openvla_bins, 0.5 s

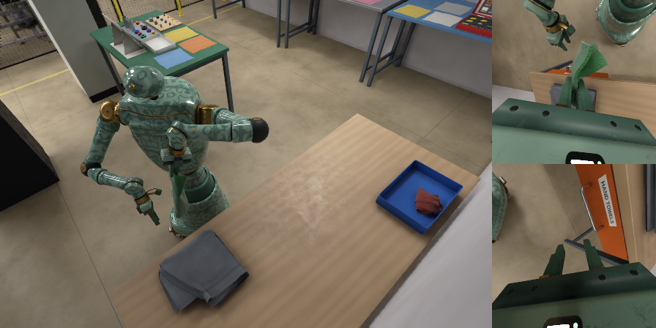R -442 282 1356, 39 85 36, 35 22 -91, 36. L -300 39 1137, -26 73 64, 87 -11 48, 10. Base. Camera 1975, -6 -66 -75

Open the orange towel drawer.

172 184 126 84 115 104 85 137 122 129 125 106 89 12 128 128 128
